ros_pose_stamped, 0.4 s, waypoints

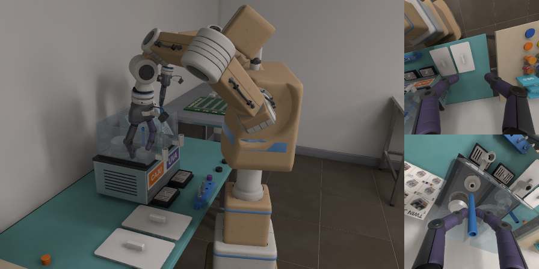R 432 -353 415, 20 5 -98, -26 97 -1, 9, tips 0 -13 145, 0 12 146. L 348 330 474, 8 -4 -100, 42 91 0, 48, tips 0 33 146, 0 -32 146. Base. Camera 106 1172 868, 7 -93 -37, -100 -9 3
right_pose: {position: {x: 0.4325, y: -0.3528, z: 0.4152}, orientation: {x: -0.130, y: 0.986, z: 0.010, w: 0.100}}
right_gripper: {position: 0.0086}
right_thumb: {thumb_x: 0.0000, thumb_y: -0.0129, thumb_z: 0.1454}
right_index: {index_x: 0.0000, index_y: 0.0123, index_z: 0.1463}
left_pose: {position: {x: 0.3479, y: 0.3301, z: 0.4739}, orientation: {x: 0.217, y: 0.975, z: -0.008, w: 0.044}}
left_gripper: {position: 0.0485}
left_thumb: {thumb_x: 0.0000, thumb_y: 0.0330, thumb_z: 0.1461}
left_index: {index_x: 0.0000, index_y: -0.0321, index_z: 0.1464}
base: {forward: 0.0000, left: 0.0000, turn_left: 0.000}

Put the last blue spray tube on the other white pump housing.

right_pose: {position: {x: 0.4320, y: -0.3520, z: 0.3415}, orientation: {x: -0.133, y: 0.986, z: 0.009, w: 0.103}}
right_gripper: {position: 0.0000}
right_thumb: {thumb_x: 0.0000, thumb_y: -0.0061, thumb_z: 0.1426}
right_index: {index_x: 0.0000, index_y: 0.0027, index_z: 0.1431}
left_pose: {position: {x: 0.3474, y: 0.3300, z: 0.4742}, orientation: {x: 0.217, y: 0.975, z: -0.008, w: 0.044}}
left_gripper: {position: 0.0487}
left_thumb: {thumb_x: 0.0000, thumb_y: 0.0333, thumb_z: 0.1454}
left_index: {index_x: 0.0000, index_y: -0.0319, index_z: 0.1464}
